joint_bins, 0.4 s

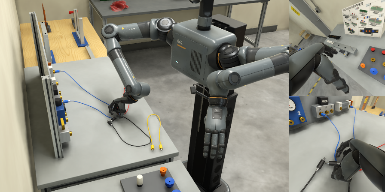R joints 66 60 -100 122 -145 92 8, 418 -219 19, 48 11 -87, 5 -99 -10, 11, tips 17 27 107, 26 66 109, 6 43 75, -13 40 67. L joints 69 125 -67 122 -101 68 -112, 441 435 303, 0 0 -100, -71 -71 0, 96, tips 17 13 122, 29 -106 123, 6 -107 125, -18 -107 121. Torso joints 730. Base. Camera 1175 1002 1075, -52 -66 -54, -80 61 2

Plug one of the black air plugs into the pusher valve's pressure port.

123 121 126 118 123 123 128 29 128 128 128 128 128 128 128 128 128 128 128 128 128 128 128 128 128 128 128 255 128 128 128 128 128 128 128 128 128 128 128 128 128 128 128 128
